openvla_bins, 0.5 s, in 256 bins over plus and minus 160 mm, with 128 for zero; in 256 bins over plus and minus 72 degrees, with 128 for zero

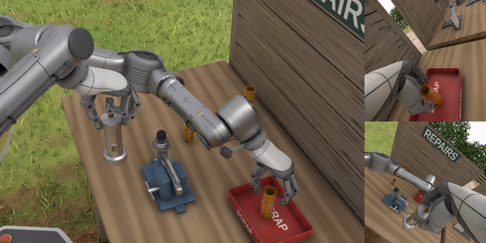R -143 -4 1001, 0 76 65, 91 -28 32, 33, tips 14 26 134, 26 75 135, 7 75 135, -11 46 60. L 221 180 1242, 0 76 65, -91 -27 31, 50, tips 13 -17 134, 26 -84 136, 7 -83 135, -11 -44 71. Base. Camera 1036, 0 -76 -65

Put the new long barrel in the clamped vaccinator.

128 128 128 128 128 128 44 128 128 128 128 128 128 128 128 128 128 128 128 125 80 118 129 109 111 123 128 128 128 128 128 128 128 128 128 128 128 128 128 128 128
